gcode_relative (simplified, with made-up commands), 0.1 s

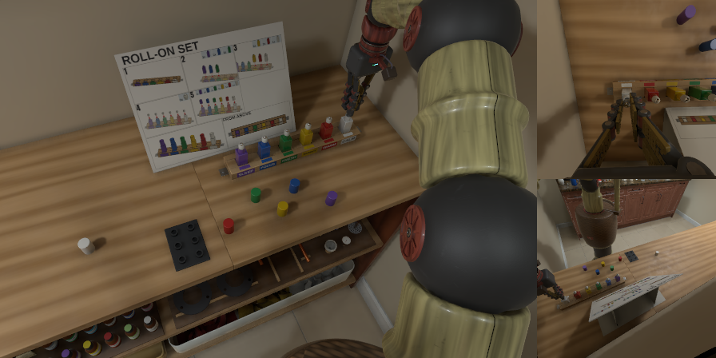R 781 158 121, 0 0 -100, -69 72 1, 13. Base. Camera 11 172 796, 55 14 -82, 33 -94 6

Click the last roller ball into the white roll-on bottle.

G91 G1 X0.1 Y0.1 Z-3.2 A0.0 B0.0 C0.0 S7.2
